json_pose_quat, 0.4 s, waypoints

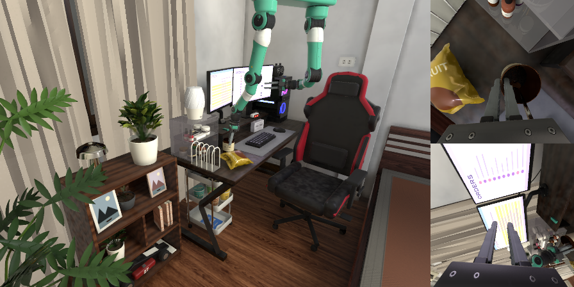R 270 -81 1113, 70 71 -8, -29 18 -94, 22. L 156 292 756, 5 16 -99, 96 -30 0, 7. Base. Camera -1144 1108 1368, 82 -44 -37, -47 -88 1
{"right": {"position": [0.270, -0.081, 1.113], "rotation": [0.661, -0.624, 0.389, -0.146], "gripper": 0.022}, "left": {"position": [0.156, 0.292, 0.756], "rotation": [0.051, -0.802, -0.591, -0.069], "gripper": 0.007}, "base": [0.000, 0.000, 0.000]}

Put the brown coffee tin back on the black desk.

{"right": {"position": [0.270, -0.082, 1.113]}, "left": {"position": [0.156, 0.292, 0.755], "rotation": [0.053, -0.801, -0.592, -0.069], "gripper": 0.022}}
